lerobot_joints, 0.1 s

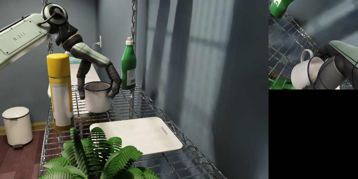R joints 59 53 62 -34 -93 28, 366 -691 72, -25 5 -97, -19 -98 0, 74, tips 20 6 149, 27 100 150, 5 99 150, -16 93 145. Torso joints 749. Camera -269 -542 329, 86 -38 -35, -39 -92 3
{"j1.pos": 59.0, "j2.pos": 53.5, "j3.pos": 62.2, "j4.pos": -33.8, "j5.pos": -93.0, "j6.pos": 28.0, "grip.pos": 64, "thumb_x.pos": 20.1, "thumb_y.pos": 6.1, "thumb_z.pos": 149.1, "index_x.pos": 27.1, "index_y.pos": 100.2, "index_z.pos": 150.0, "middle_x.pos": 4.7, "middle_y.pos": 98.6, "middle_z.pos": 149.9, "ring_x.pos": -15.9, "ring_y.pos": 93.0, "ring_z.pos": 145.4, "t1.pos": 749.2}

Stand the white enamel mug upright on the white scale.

{"j1.pos": 62.0, "j2.pos": 53.6, "j3.pos": 69.1, "j4.pos": -30.1, "j5.pos": -94.9, "j6.pos": 17.4, "grip.pos": 52, "thumb_x.pos": 20.8, "thumb_y.pos": 28.8, "thumb_z.pos": 148.1, "index_x.pos": 26.5, "index_y.pos": 85.2, "index_z.pos": 149.0, "middle_x.pos": 5.2, "middle_y.pos": 88.9, "middle_z.pos": 148.1, "ring_x.pos": -15.9, "ring_y.pos": 92.8, "ring_z.pos": 145.4, "t1.pos": 749.2}
